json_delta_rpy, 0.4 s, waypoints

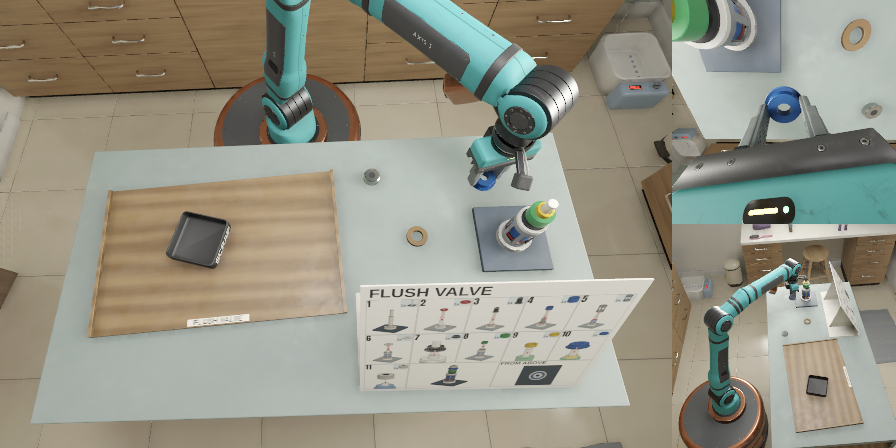R 744 88 1003, -1 0 -100, -37 -93 0, 43. Base. Camera 868 -363 1688, -31 20 -93, 60 80 -3

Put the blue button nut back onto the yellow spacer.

{"arm": {"position": {"x": 89.1, "y": 6.1, "z": 99.6}, "rotation": {"roll": -0.4, "pitch": -0.4, "yaw": 2.1}, "grip": 0.29}, "base": {"forward": 0.0, "left": -0.1, "turn_left": 0.0}}
